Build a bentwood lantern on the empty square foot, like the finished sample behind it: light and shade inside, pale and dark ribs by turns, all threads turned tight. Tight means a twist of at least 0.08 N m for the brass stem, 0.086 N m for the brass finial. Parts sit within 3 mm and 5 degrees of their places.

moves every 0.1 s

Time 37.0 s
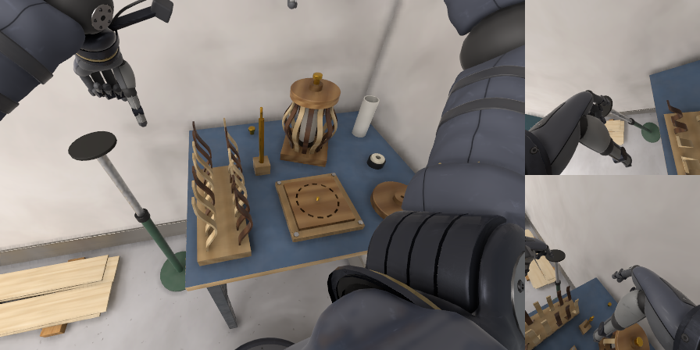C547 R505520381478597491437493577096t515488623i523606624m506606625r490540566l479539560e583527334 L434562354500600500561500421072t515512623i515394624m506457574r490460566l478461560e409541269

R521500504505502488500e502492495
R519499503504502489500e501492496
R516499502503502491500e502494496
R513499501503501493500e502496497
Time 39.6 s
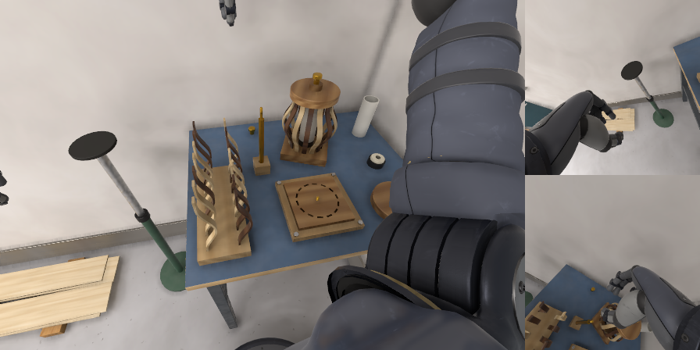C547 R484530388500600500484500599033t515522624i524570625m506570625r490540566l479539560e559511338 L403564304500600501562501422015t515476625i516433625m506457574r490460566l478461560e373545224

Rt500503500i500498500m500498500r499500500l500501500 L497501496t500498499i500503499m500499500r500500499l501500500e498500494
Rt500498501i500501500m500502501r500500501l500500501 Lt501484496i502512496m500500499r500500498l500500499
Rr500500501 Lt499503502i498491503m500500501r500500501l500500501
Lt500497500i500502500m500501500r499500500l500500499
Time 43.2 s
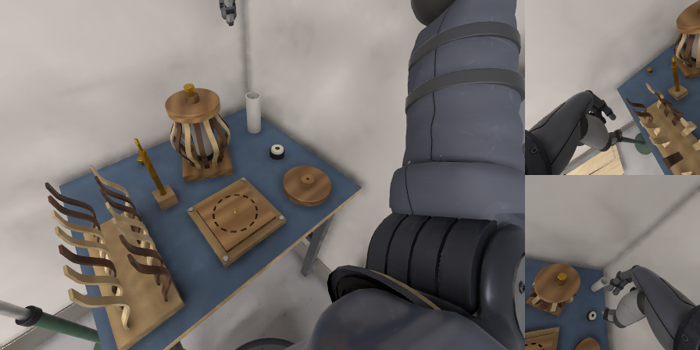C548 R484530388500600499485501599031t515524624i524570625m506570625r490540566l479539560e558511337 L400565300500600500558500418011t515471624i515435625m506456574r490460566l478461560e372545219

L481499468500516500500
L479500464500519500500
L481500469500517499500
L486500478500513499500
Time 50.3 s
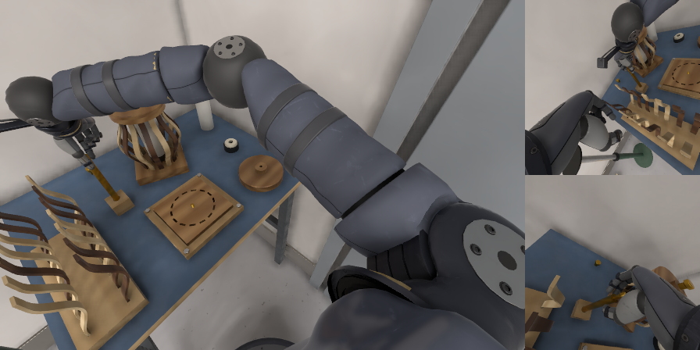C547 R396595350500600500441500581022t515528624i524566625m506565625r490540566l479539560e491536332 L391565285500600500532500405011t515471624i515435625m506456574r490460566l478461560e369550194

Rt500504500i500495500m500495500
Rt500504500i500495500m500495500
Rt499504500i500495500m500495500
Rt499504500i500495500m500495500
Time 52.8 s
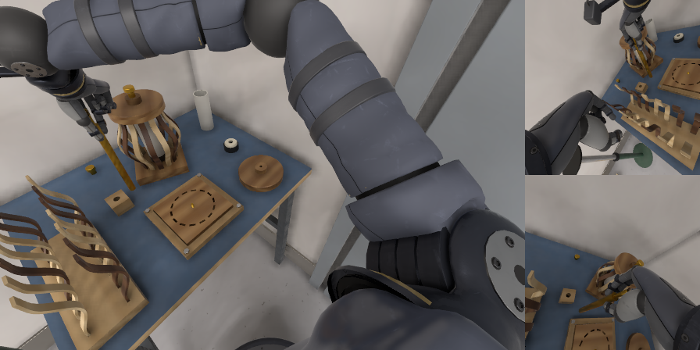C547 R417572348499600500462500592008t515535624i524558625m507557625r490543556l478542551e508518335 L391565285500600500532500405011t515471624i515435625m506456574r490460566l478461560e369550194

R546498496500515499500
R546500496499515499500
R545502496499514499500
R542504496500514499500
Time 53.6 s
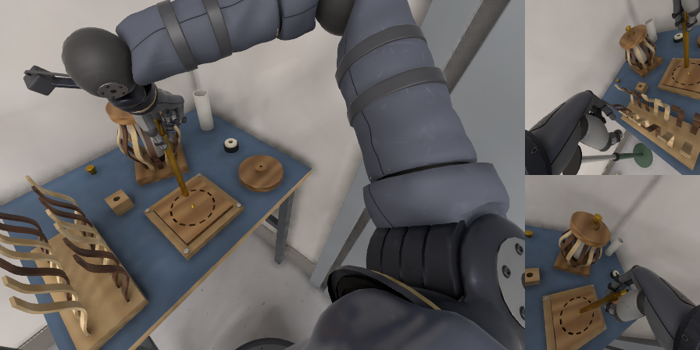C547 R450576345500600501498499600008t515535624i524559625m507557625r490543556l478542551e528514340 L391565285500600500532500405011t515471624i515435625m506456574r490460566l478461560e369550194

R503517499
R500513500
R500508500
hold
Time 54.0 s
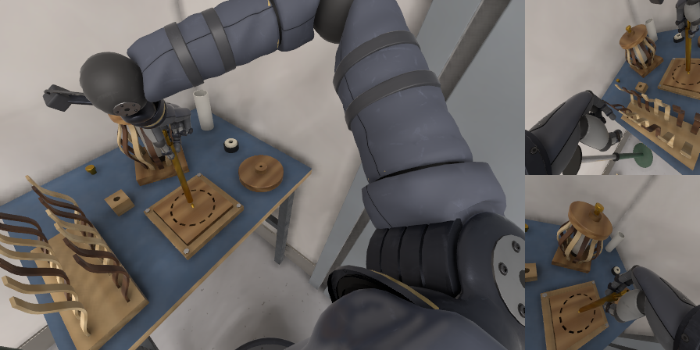C547 R451582345500600499499501600008t515535624i524558625m507557625r490543556l478542551e528516341 L391565285500600500532500405011t515471624i515435625m506456574r490460566l478461560e370550194

R501500499
hold
hold
hold
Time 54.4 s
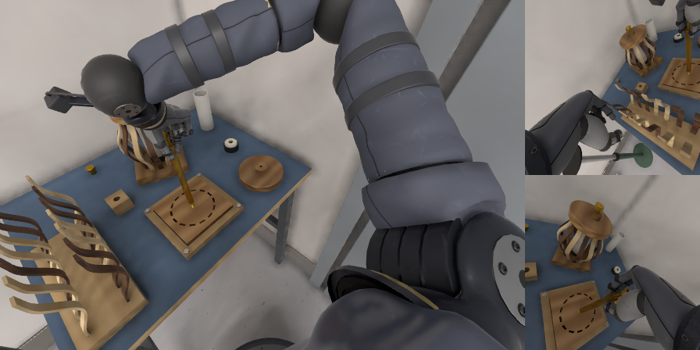C547 R451583345500600500499500600008t515535624i524558625m507557625r490543556l478542551e527516341 L391565285500600500532500405011t515471624i515435625m506456574r490460566l478461560e369550194

R500505499501500500500
R501510498502500500500
R501510498
R500506499
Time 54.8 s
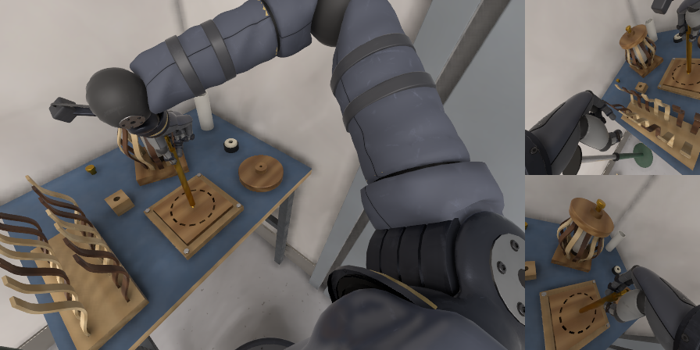C547 R451586344500600501499499600008t515535624i524558625m507557625r490543556l478542551e526517341 L391565285500600500532500405011t515471624i515435625m506456574r490460566l478461560e369550194

hold
R501503500
hold
R500503500
hold
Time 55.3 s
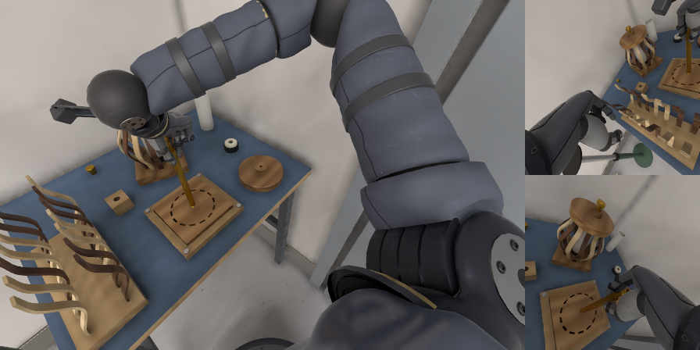C547 R451586344500600502499498600008t515535624i524558625m507557625r490543556l478542551e526518342 L391565285500600500532500405011t515471624i515435625m506456574r490460566l478461560e369550194

hold
R501500500
R501498500
R500496500
R500495500
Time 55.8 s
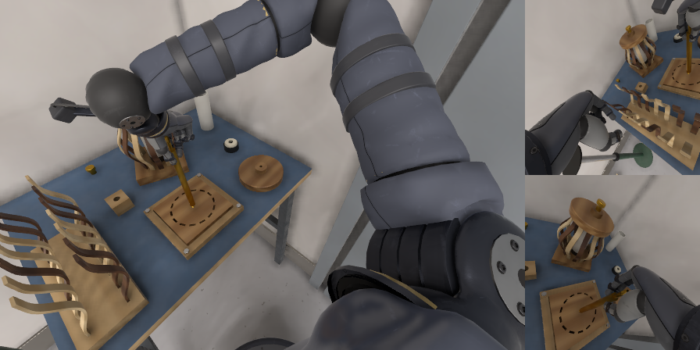C547 R451585344501600501499499600008t515535624i524558625m507557625r490543556l478542551e526517341 L391565285500600500532500405011t515471624i515435625m506456574r490460566l478461560e369550194

hold
hold
hold
hold
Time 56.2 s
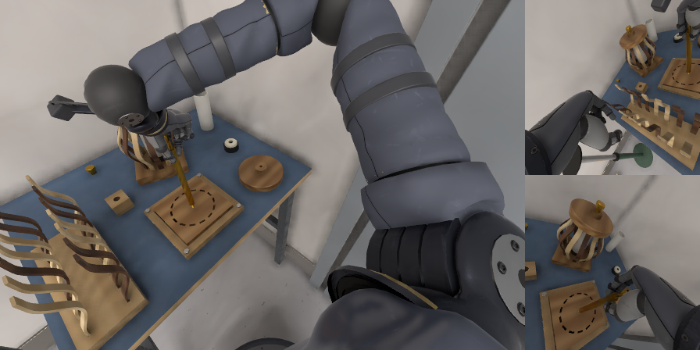C547 R451585344500600501499499600008t515535624i524558625m507557625r490543556l478542551e527517341 L391565285500600500532500405011t515471624i515435625m506456574r490460566l478461560e369550194

R500499500t502511496
hold
hold
R500502500
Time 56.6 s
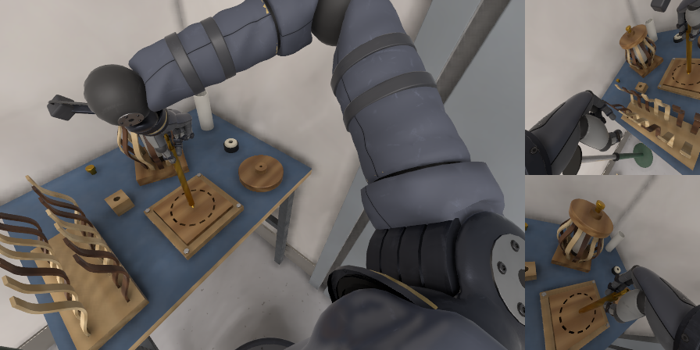C547 R451585344500600501499499600008t516535624i524559625m507557625r490543556l478542551e527517341 L391565285500600500532500405011t515471624i515435625m506456574r490460566l478461560e369550194

R500504500499500500500
R500505500
R500504500
hold
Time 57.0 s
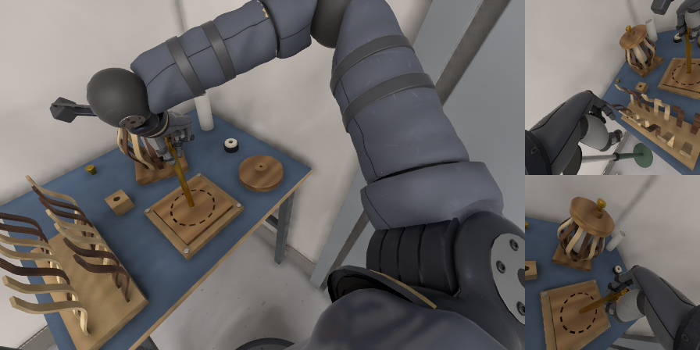C547 R451586344500600500499500600008t516535624i524559625m507557625r490543556l478542551e526518342 L391565285500600500532500405011t515471624i515435625m506456574r490460566l478461560e369550194

hold
hold
R501500501
R501497500
R500496500
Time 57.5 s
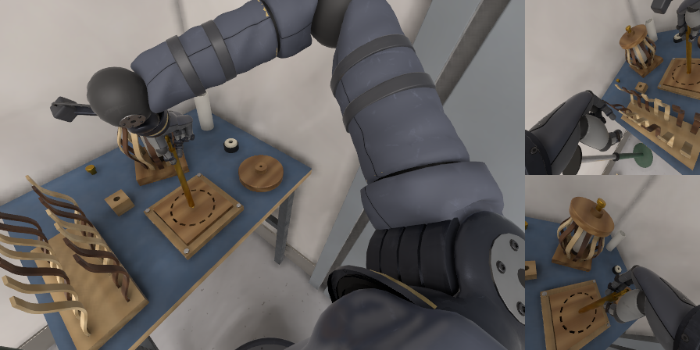C547 R451586344500600500499500600008t516535624i524559625m507557625r490543556l478542551e527518342 L391565285500600500532500405011t515471624i515435625m506456574r490460566l478461560e369550194

R500495500
hold
hold
R500499500
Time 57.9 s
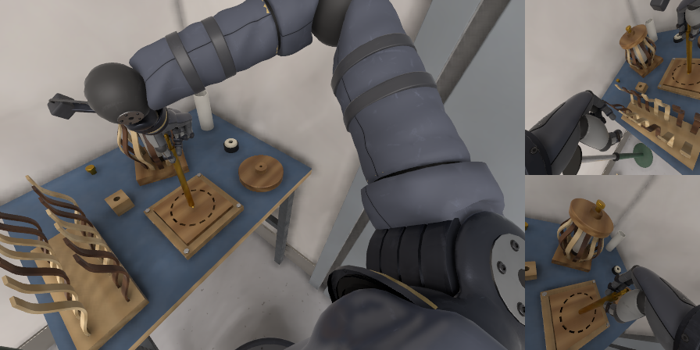C547 R451585344500600500499500600008t516535624i524559625m507557625r490543556l478542551e527517342 L391565285500600500532500405011t515471624i515435625m506456574r490460566l478461560e369550194

hold
hold
R500500499501500501500
R500500499502500501500
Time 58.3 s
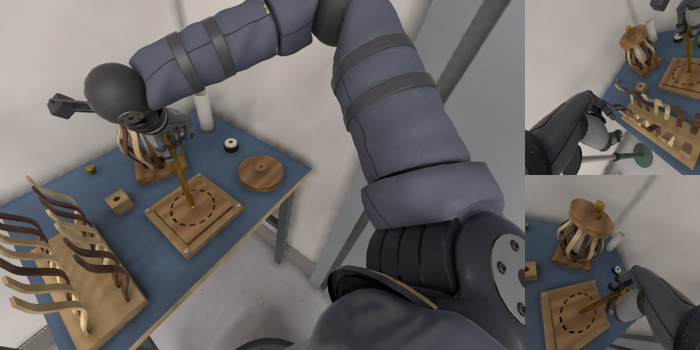C547 R451585344500600500499500600008t516535624i524559625m507557625r490543556l478542551e527517341 L391565285500600500532500405011t515471624i515435625m506456574r490460566l478461560e369550194

hold
hold
Rt501510497m499496498
hold
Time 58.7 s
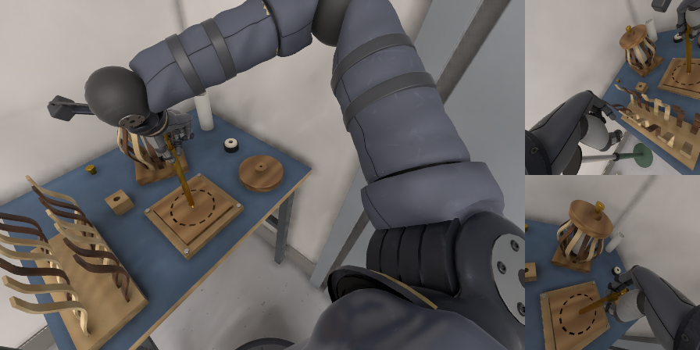C547 R451585344500600502499498600008t516535624i524559625m506557625r490543556l478542551e527517341 L391565285500600500532500405011t515471624i515435625m506456574r490460566l478461560e369550194

hold
R501499500
hold
R501499500
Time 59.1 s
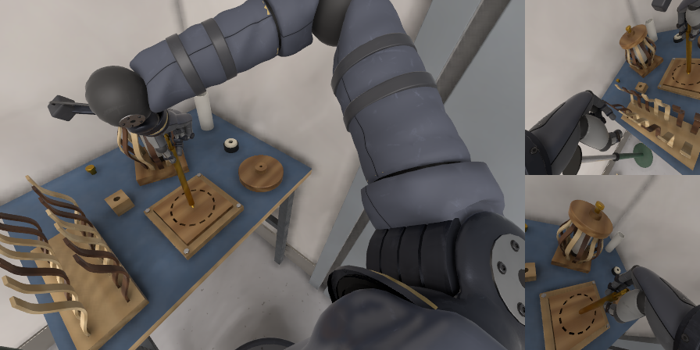C547 R451585344500600502499498600008t516535624i524559625m506557625r490543556l478542551e527517341 L391565285500600500532500405011t515471624i515435625m506456574r490460566l478461560e369550194

hold
hold
hold
hold
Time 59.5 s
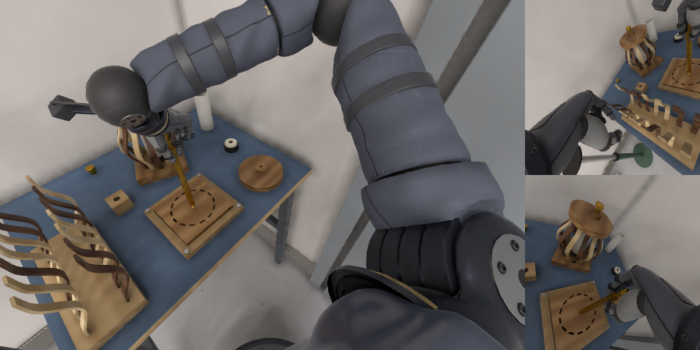C547 R451585344500600502499498600008t516535624i524559625m506557625r490543556l478542551e527517341 L391565285500600500532500405011t515471624i515435625m506456574r490460566l478461560e369550194

R500502500e498497498
R499504500501500500500e497499499
R499504499e497501500
R500504499
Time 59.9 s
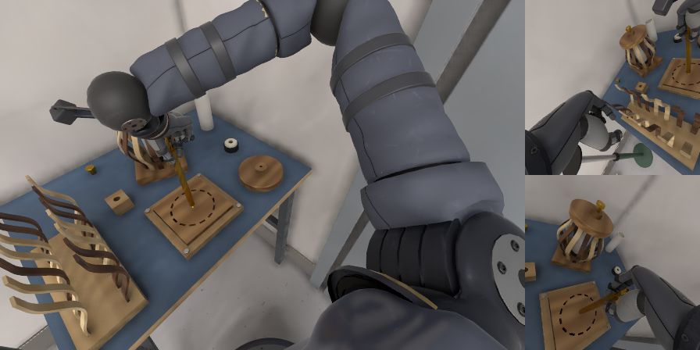C547 R451586344500600503499497600008t516535624i524559625m506557625r490543556l478542551e526517341 L391565285500600500532500405011t515471624i515435625m506456574r490460566l478461560e369550194

hold
hold
R500500500
hold
hold
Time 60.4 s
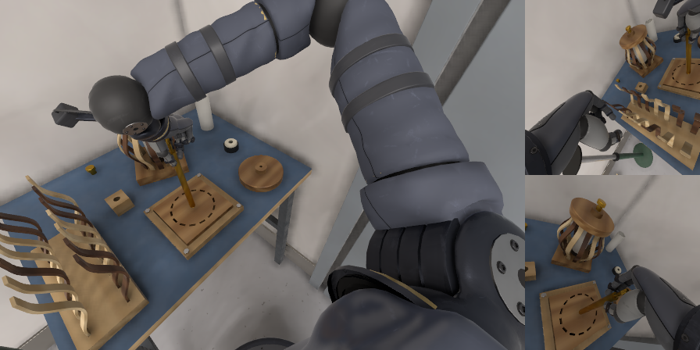C547 R451587344500600503499497600008t516535624i524559625m506557625r490543556l478542551e526517341 L391565285500600500532500405011t515471624i515435625m506456574r490460566l478461560e369550194

Rt500510497i498493498m500497499
hold
R501501500
R500502500
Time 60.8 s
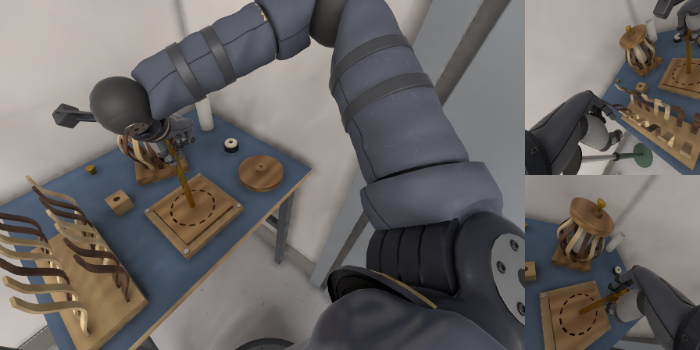C547 R451588344500600503499497600008t515535624i524558625m506557625r490543556l478542551e526518341 L391565285500600500532500405011t515471624i515435625m506456574r490460566l478461560e369550194

hold
hold
hold
R500501500500506500500t502516495i499491497m500495498
R500501500500512500500t502517494i498490496m500494497
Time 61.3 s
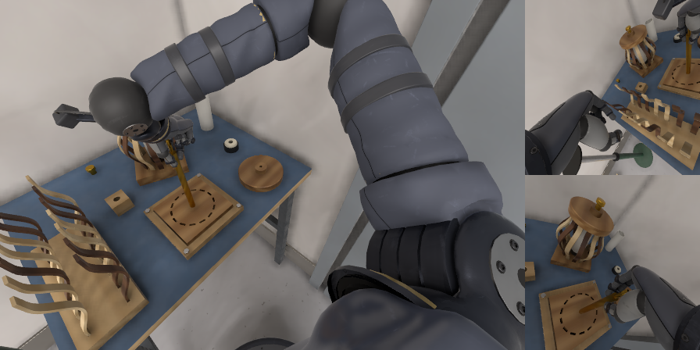C547 R451588344500600503502497600007t514535624i524558625m506557625r490543556l478542551e525518341 L391565285500600500532500405011t515471624i515435625m506456574r490460566l478461560e369550194

R500501500500516500500
R500501501500520500500t503517494m500493497
R500501501500527500500
R500501500500534500500e473500490
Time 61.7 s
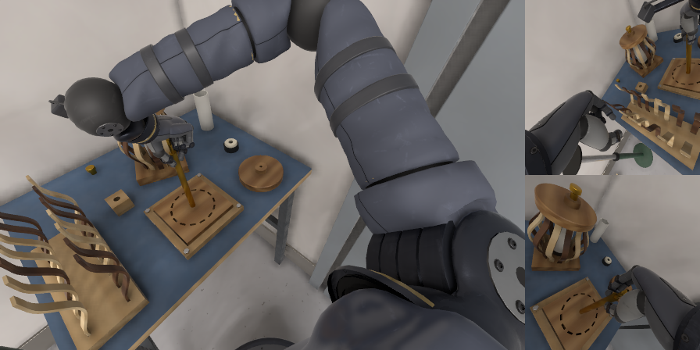C547 R451588345500600503533497594007t514535624i523557625m506556625r490543556l478542551e517518340 L391565285500600500532500405011t515471624i515435625m506456574r490460566l478461560e369550194

R500501500499542500500e469496485
R500501501499548500500
R500501501500551500500
R500501501500551500500e477514494
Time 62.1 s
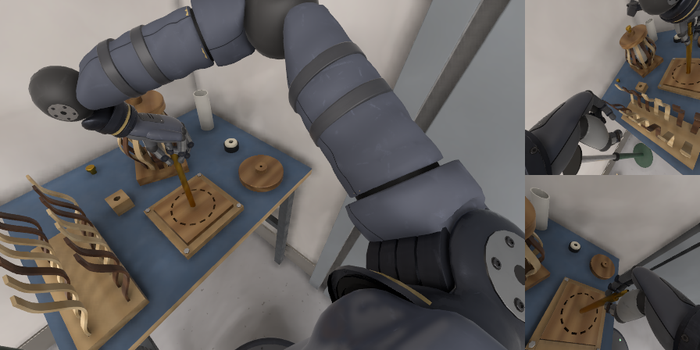C547 R451588345502600502586498551007t514535624i523557625m506557625r490543556l478542551e505520335 L391565285500600500532500405011t515471624i515435625m506456574r490460566l478461560e370550195

R500501501500551500500
R501501500500551500500e488512498
R501501500500551500500
R501501500499551500500e500510504
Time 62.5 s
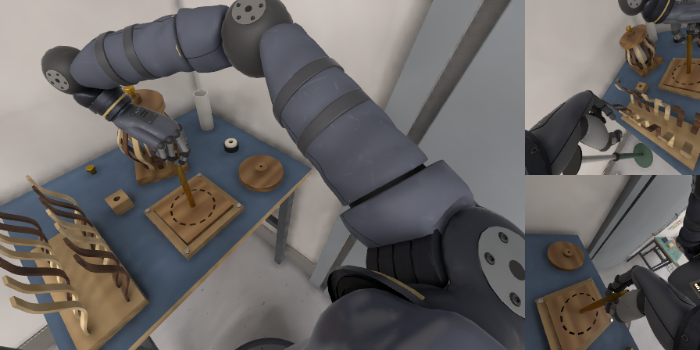C547 R451588344503600500597497476007t514535624i523557625m506556625r490543556l478542551e499526334 L391565285500600500532500405011t515471624i515435625m506456574r490460566l478461560e370550194

R501501500499551501500
R501501500500551501500
R501501500500551500500
R501501500500551500500
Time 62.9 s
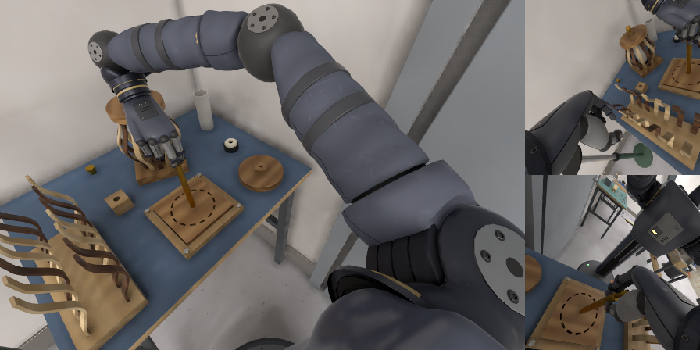C547 R451588344502600498552498415007t514535624i523557625m506556625r490543556l478542551e505528338 L391565285500600500532500405011t515471624i515435625m506456574r490460566l478461560e369550194

R501500500500551501500
R501500500500551501500
R501500500500551501500
R501500500500549501500t504518494m500494498
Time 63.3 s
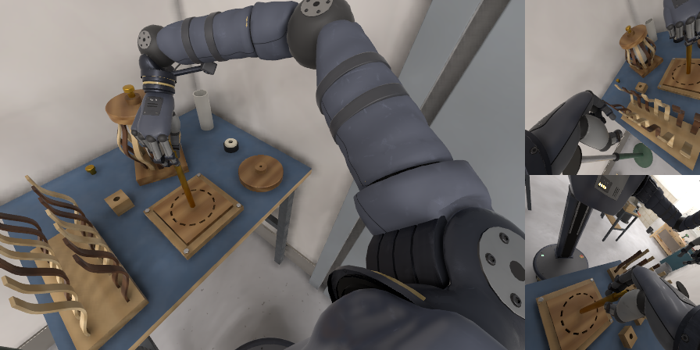C547 R451588344501600498488498401007t514535624i523557625m506556625r490543556l478542551e524525344 L391565285500600500532500405011t515471624i515435625m506456574r490460566l478461560e369550194

R501500500500542501500
R501500499500534501500
R500500499500525501500e526497501
R500500499501517501500e519503502
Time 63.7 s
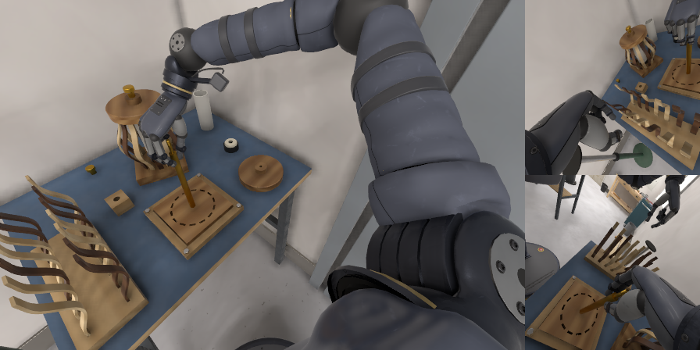C547 R451588345499600497432497427007t514535624i523558625m506556625r490543556l478542551e539522345 L391565285500600500532500405011t515471624i515435625m506456574r490460566l478461560e369550194

R500500499501509501500
hold
R500500499500500500500
hold
R500501499t503513496i499493498m500495498
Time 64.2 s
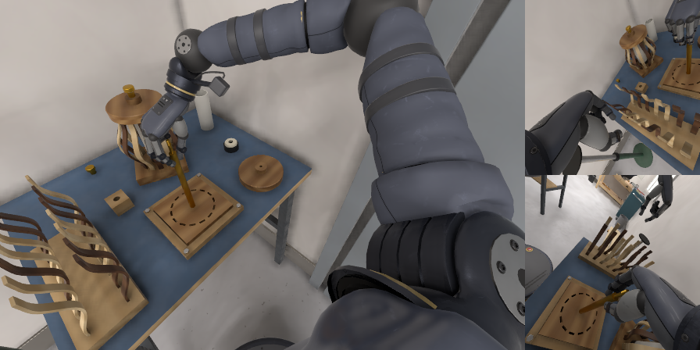C547 R451588344498600498426497433007t515535624i524558625m506556625r490543556l478542551e542522345 L391564285500600500532500405011t515471624i515435625m506456574r490460566l478461560e369550194

Rt501505499i500497499m500498499
Rt500499500i500501500m500501500
Rt500498500i499502500m500502500
R500501500500499499500t500497500i500504500m500504500
R500499500501496499500t500497500i500505500m500505500
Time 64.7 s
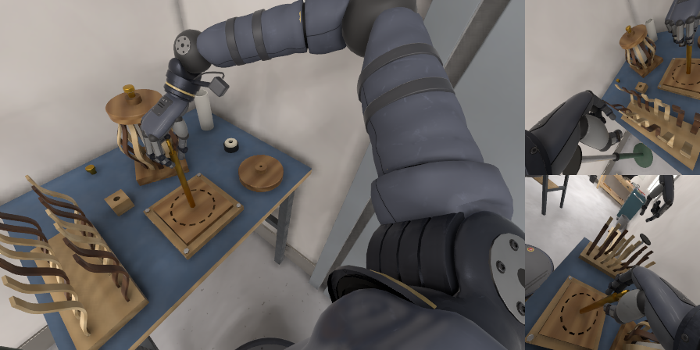C547 R451588344499600498427498432013t514532624i523560625m506559625r490543556l478542551e541522345 L391564285500600500532500405011t515471624i515435625m506456574r490460566l478461560e369550194

R499497499502492499500t501494500i500506500m500510500r500498503l500499501
R499497499502486499500t501496500m500507500r500498506l501497503
R500499500501481500500i500503500m500504500r500500505l501498505
R500500500500472500500r500500503l500499503
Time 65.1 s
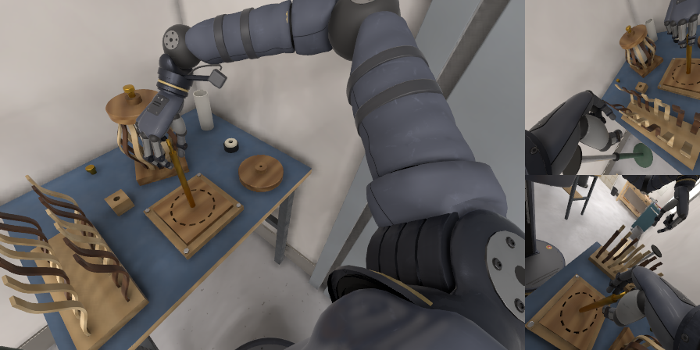C547 R451587344500600500446500416025t515527624i524566625m506567625r490542561l479539555e536524346 L391564285500600500532500405011t515471624i515435625m506456574r490460566l478461560e369550194

R500500500500464500500r500500502l500500502
R499500500500455500500r500500502l500500502
R500500500501449499500r500500502
R500501500501446499500r500500502l501500502
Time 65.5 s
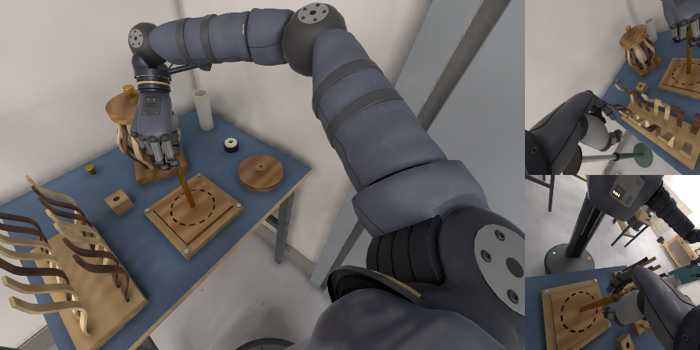C547 R451587344499600500513500401025t515527624i524567625m506567625r490541564l478539557e520529344 L391564285500600500532500405011t515471624i515435625m506456574r490460566l478461560e369550194

R500500499500446499500e454504485
R500500499500446499500r500499501l500500502
R500499500501446500500r500499501
R500500500501446500500l500500501e479487484
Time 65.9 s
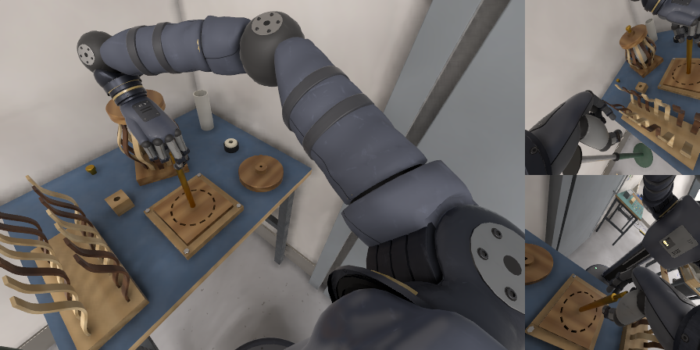C547 R451587344499600499581500441025t515527624i524567625m506567625r490540565l478539560e504530339 L391565285500600500532500405011t515471624i515435625m506456574r490460566l478461560e370550194

R500500500501446500500r500500501
R500499500501446499500
R500499500501446499500e504484495
R501500500501446500500
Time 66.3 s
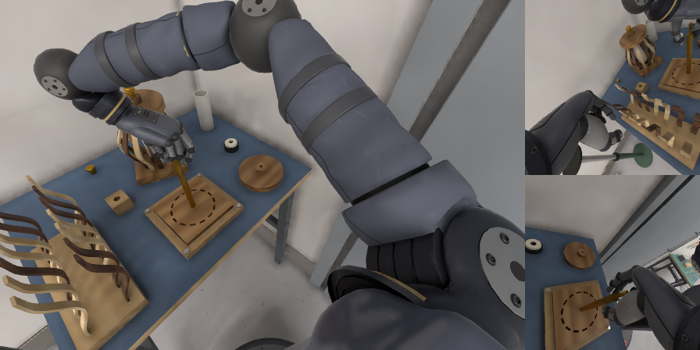C547 R451587344500600500598500519025t515527624i524567625m506567625r490541566l479539560e502523335 L391565285500600500532500405011t515471624i515435625m506456574r490460566l478461560e370550194

R501500500500446500500e517481501
R500499500500446500500e520474498
R500499500500446500500e526474499
R501500500500446500500
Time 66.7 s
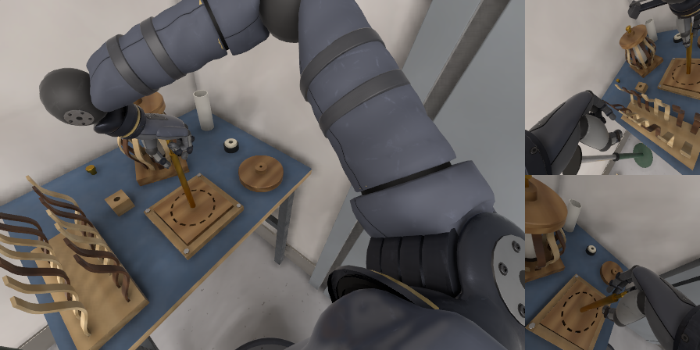C547 R451588344500600500552500585025t515527624i524567625m506567625r490541566l479539560e511514335 L391565285500600500532500405011t515471624i515435625m506456574r490460566l478461560e370550194

R501500500500447500500e540498514
R500500500500447500500
R500500501500448500500
R500499500500455501500
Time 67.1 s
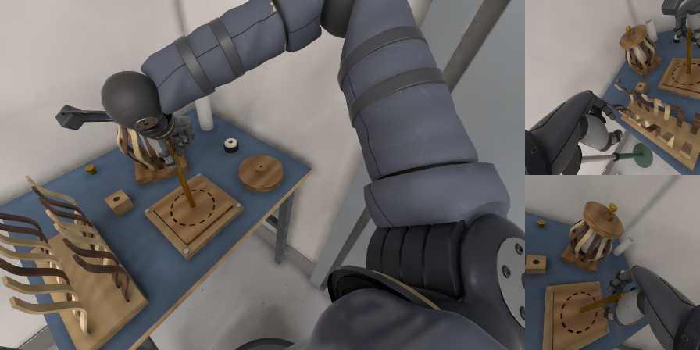C547 R451587344501600500476500597025t515527624i524567625m506567625r490541566l479539560e529514340 L391565285500600500532500405011t515471624i515435625m506456574r490460566l478461560e369550194

R501499499500465501500
R500500500500475500500
R500500501500482500500e517504502
R500500500499490501500
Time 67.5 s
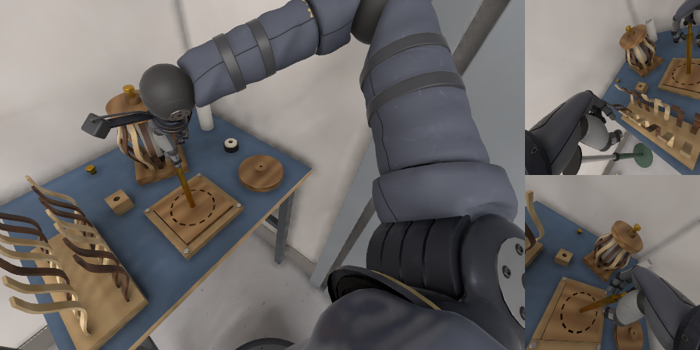C547 R451587344500600501444500583025t515527624i524567625m506567625r490541566l479539560e541517343 L391565285500600500532500405011t515471624i515435625m506456574r490460566l478461560e369550194

R500500500
hold
hold
Rt500504500i500497500m500496500
Rt500505500i500496500m500495500
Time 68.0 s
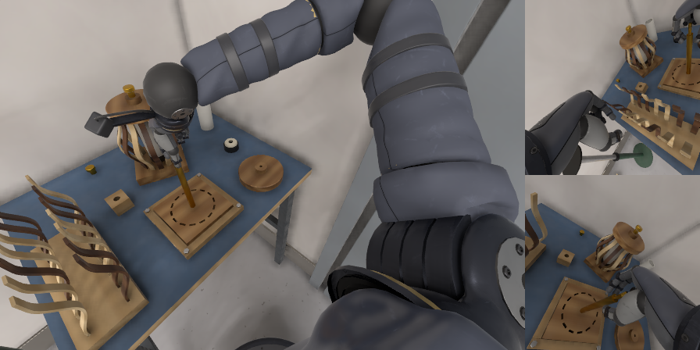C547 R451587344499600500443500582022t515529624i524565625m506565625r490541566l479539560e542517343 L391564285500600500532500405011t515471624i515435625m506456574r490460566l478461560e369550194

Rt500505500i500496500m500495500
Rt500504500i500496500m500495500
Rt500504500i500496500m500495500
Rt500499500i500496500m500495500
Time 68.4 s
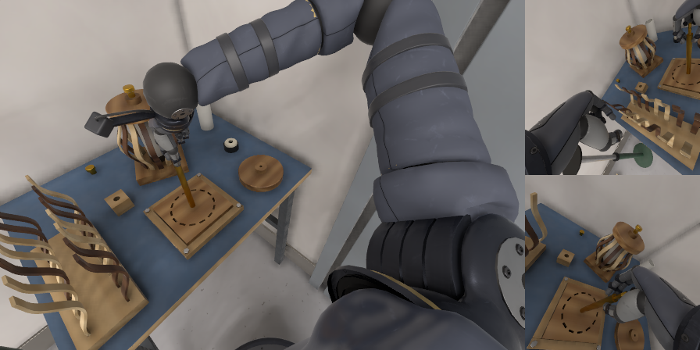C547 R451587344499600500443500582013t515532625i524561625m506560625r490541566l479539560e542517343 L391564285500600500532500405011t515471624i515435625m506456574r490460566l478461560e369550194

Rt500499500i500495500m500495500
Ri500495500m500500499
Ri500495500m500501499
Rt500504499i500499500m500497499
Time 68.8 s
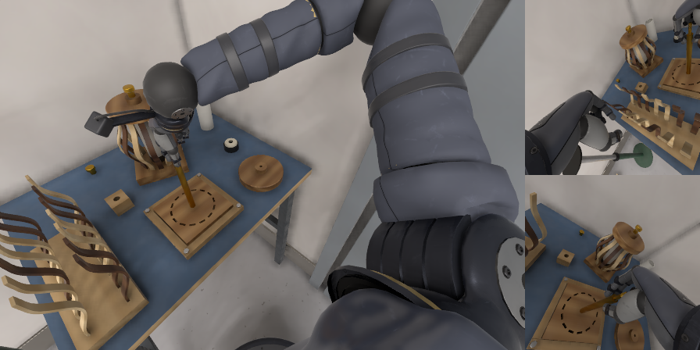C547 R451587344499600500443500582011t515531625i524556626m506559625r490541566l479539560e542517343 L391564285500600500532500405011t515471624i515435625m506456574r490460566l478461560e369550194

Rt501510497i499497498m500494498r500500498l500500498
Rt501513496i498496498m500493498r500500497l501500497
R501500500500501500500t501514496i498494497m499493497r500500497
R500500500500506500500t501513496r500500497l501501497
R500500500500512499500m499493497r500500497
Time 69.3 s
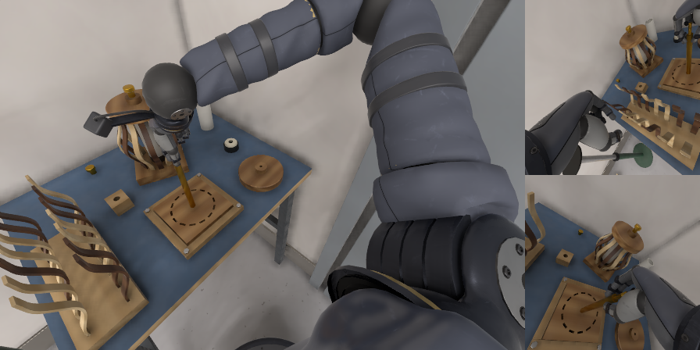C547 R451587344499600500446500584008t515534624i523556625m506557625r490540563l479539556e541517343 L391564285500600500532500405011t515471624i515435625m506456574r490460566l478461560e369550194

R500500500500516499500i499494498m500493497r500500497l500500498
R500500500500520500500r500500497l500500498
R500500500500527500500
R500500500500535500500r500501497l500501498
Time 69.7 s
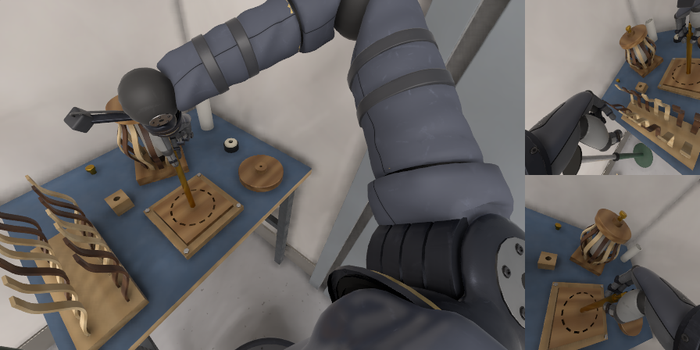C547 R451587344500600500469500595008t515534624i524556625m506557625r490540559l479540554e532515341 L391564285500600500532500405011t515471624i515435625m506456574r490460566l478461560e369550194

R500500500500544500500e459493488
R500500499500550499500
R500500499500552499500t501514496m500492497r499501499l500501499
R500500500500552500500t501516495i498492497m500491496
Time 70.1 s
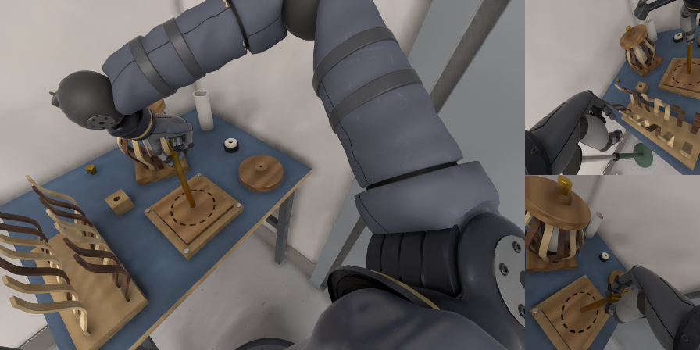C547 R451587344500600500545500589008t515534624i524556625m506557625r490541557l478541552e515514337 L391565285500600500532500405011t515471624i515435625m506456574r490460566l478461560e370550194

R500500500500553500500t501517494m499490495r500501499l500501499
R500500500500553500500r500501499e472513493
R500500500500552500500
R500500499500552500500
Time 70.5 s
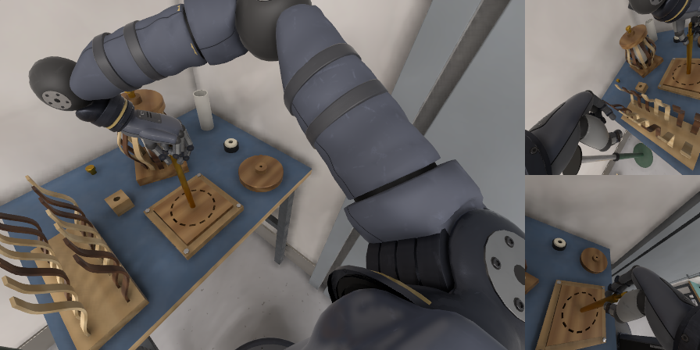C547 R451588344500600500596500529007t515534624i523556625m505557625r490543556l478542551e503520334 L391565285500600500532500405011t515471624i515435625m506456574r490460566l478461560e370550194

R500500500500553500500
R500500500500553500500
R500500500500552500500e504511506
R500500500500552501500
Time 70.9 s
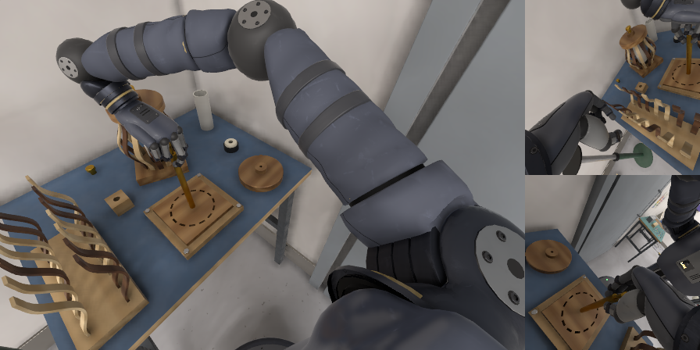C547 R451588344500600500592500461007t515534624i523556625m505557625r490543556l478542551e501527335 L391565285500600500532500405011t515471624i515435625m506456574r490460566l478461560e369550194

R500500500500552501500
R500500500500553500500
R500500500500553500500t500510497i499494498m500492497e533495514
R500500500500552500500t500512496i499493497m500491496
